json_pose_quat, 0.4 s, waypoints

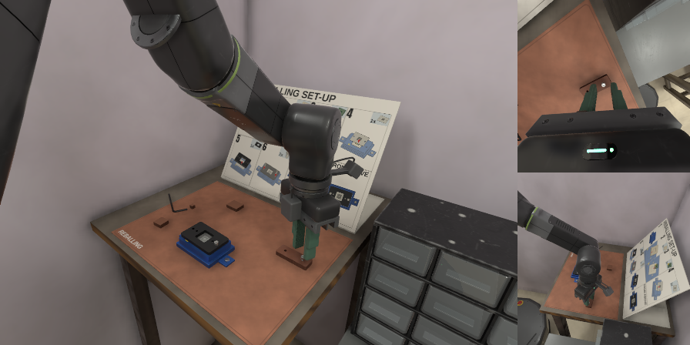R 586 197 40, 0 -1 -100, -12 -99 1, 25. Base. Camera 276 -117 402, 50 75 -44, 83 -55 0
{"arm": {"position": [0.586, 0.197, 0.040], "rotation": [0.003, 0.998, -0.058, -0.002], "gripper": 0.025}, "base": [0.000, 0.000, 0.000]}

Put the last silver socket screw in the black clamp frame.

{"arm": {"position": [0.586, 0.197, 0.025], "rotation": [0.002, 0.998, -0.058, 0.002], "gripper": 0.018}}
